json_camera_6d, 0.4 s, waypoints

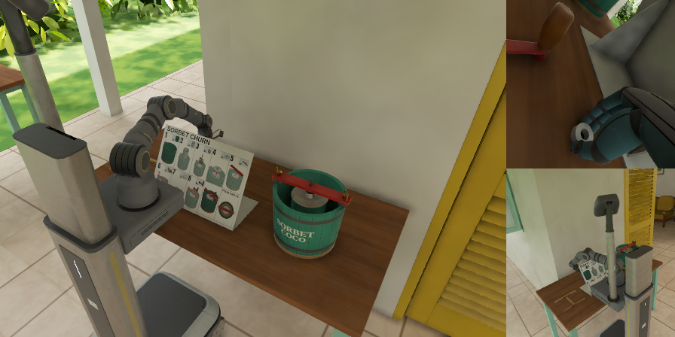R -187 3 1641, -1 81 59, 21 58 -79, 20, tips 12 21 104, 18 54 106, 3 53 105. Base. Camera 1700, 1 -81 -59
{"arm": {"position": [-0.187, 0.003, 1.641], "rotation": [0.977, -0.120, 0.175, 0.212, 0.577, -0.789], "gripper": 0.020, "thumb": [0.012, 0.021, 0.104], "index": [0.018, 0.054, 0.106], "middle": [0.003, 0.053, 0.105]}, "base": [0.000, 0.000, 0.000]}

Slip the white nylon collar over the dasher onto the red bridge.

{"arm": {"position": [-0.187, -0.019, 1.625], "rotation": [0.976, -0.122, 0.179, 0.216, 0.576, -0.788], "gripper": 0.005, "thumb": [0.014, 0.035, 0.101], "index": [0.017, 0.043, 0.103], "middle": [0.004, 0.048, 0.104]}, "base": [0.000, 0.000, 0.000]}
